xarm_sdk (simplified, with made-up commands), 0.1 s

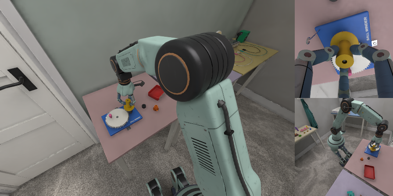R 506 113 118, 1 0 -100, -82 57 0, 24, tips 0 -18 146, 18 10 146, -18 11 146. Base. Head -23 47. Camera 58 179 616, 63 -26 -73, -39 -92 0
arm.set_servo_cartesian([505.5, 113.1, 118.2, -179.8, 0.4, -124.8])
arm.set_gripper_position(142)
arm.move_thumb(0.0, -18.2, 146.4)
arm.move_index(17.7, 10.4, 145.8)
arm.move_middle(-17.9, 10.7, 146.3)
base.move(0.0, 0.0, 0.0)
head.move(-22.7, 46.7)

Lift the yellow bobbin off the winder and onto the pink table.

arm.set_servo_cartesian([504.6, 113.5, 153.1, -179.8, 0.4, -124.8])
arm.set_gripper_position(55)
arm.move_thumb(0.0, -0.3, 137.1)
arm.move_index(-1.7, -1.4, 134.5)
arm.move_middle(3.3, -1.4, 133.8)
base.move(-0.1, 0.0, 0.0)
